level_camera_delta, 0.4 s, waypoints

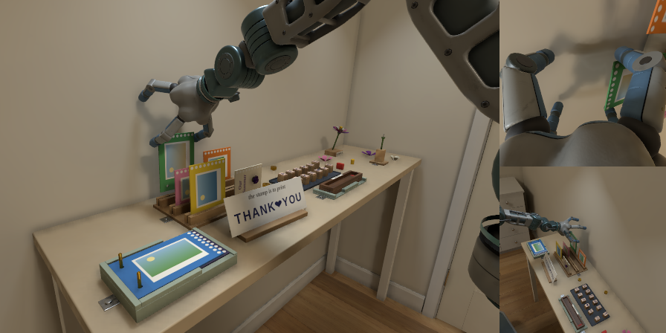R -190 87 687, -66 43 61, -27 63 -73, 135, tips 0 -74 158, 80 0 155, 0 80 155, -74 0 157. Base. Camera 1106, 1 29 96, 100 -4 0

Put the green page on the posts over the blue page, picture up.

R506423490488503501485t500499500i480500504m500480503r500500500
